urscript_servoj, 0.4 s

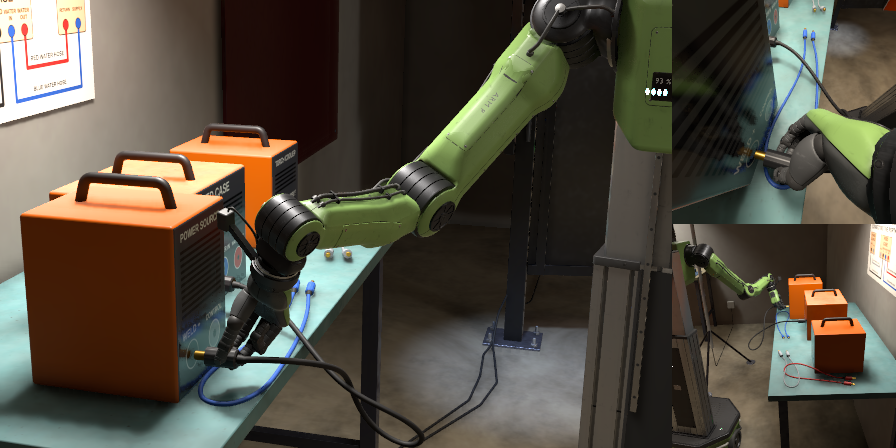R joints 29 28 67 -102 168, 516 -495 58, 47 -36 -81, -88 -16 -44, 19, tips 14 30 124, 23 65 125, 6 64 125, -11 43 56. Torso joints 806. Base. Camera 1543 206 588, -86 -44 -27, -46 89 1
servoj([0.5039, 0.4896, 1.1739, -1.7874, 2.9366])
rq_move(204)
set_thumb([0.014, 0.030, 0.124])
set_index([0.023, 0.065, 0.125])
set_middle([0.006, 0.064, 0.125])
set_ring([-0.011, 0.043, 0.056])
set_torso([0.806])
set_base([0.000, 0.000, 0.0000])

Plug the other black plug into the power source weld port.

servoj([0.5228, 0.4933, 1.1459, -1.7781, 2.9333])
rq_move(243)
set_thumb([0.023, 0.066, 0.107])
set_index([0.021, 0.046, 0.117])
set_middle([0.005, 0.044, 0.115])
set_base([0.000, 0.000, 0.0001])
